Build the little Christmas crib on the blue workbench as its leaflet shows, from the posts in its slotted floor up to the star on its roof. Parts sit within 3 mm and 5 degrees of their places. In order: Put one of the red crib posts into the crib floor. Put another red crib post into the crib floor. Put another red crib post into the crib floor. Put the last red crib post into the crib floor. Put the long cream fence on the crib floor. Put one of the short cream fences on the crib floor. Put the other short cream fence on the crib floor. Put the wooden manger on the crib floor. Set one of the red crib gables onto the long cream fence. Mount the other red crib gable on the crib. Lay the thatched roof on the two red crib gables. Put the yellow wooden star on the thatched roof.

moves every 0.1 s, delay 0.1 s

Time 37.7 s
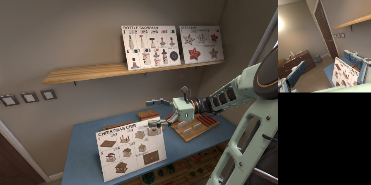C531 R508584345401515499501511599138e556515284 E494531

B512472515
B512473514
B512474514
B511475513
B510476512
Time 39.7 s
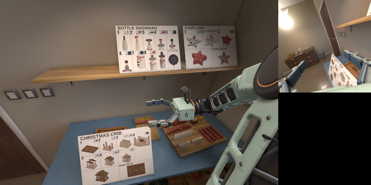C531 R508584345401515499501511599138e555515283 E494531

hold
hold
B500499501
hold
B501497502
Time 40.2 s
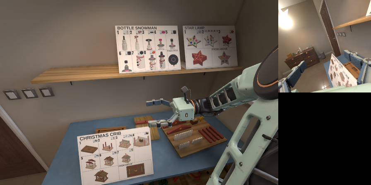C531 R508584345401515499501511599138e555515283 E494531

B502496502
B503495502
B503495503
B502494503
B502493503
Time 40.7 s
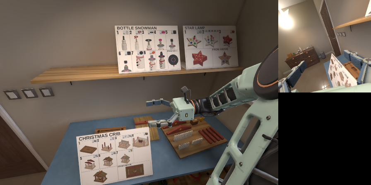C531 R508584345401515499501511599138e555515283 E494531

B503493504
B504492504
B504492504
B504491505
B504491505
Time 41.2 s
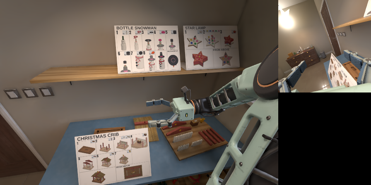C531 R508584345401515499501511599138e555515284 E494531

B504491505
B504491505
B504490505
B504490505
B504490505
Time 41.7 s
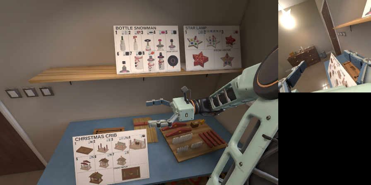C531 R508584345401515499501511599138e555515284 E494531

B504490505
B504490505
B504491505
B504491505
B504491505
